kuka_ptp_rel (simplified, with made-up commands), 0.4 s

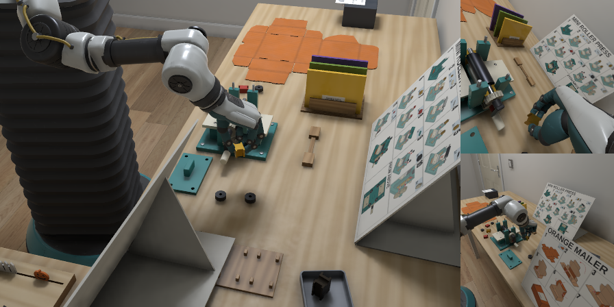R joints 25 41 71 53 -66 -28, 522 -508 98, 0 0 -100, 97 23 0, 14, tips 15 31 124, 23 60 126, 6 61 125, -10 40 59, -21 40 53. Torso joints 428. Base. Camera 522 -1340 720, -2 79 -61, 100 1 -1

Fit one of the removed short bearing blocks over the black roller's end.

PTP_REL {A1 5.73, A2 0.25, A3 2.42, A4 11.14, A5 -17.12, A6 -21.36}
GRIP(0.0)
SET_ring({ring_x 0.1, ring_y 0.7, ring_z -1.4})
SET_little({little_x -0.3, little_y 0.8, little_z -1.7})
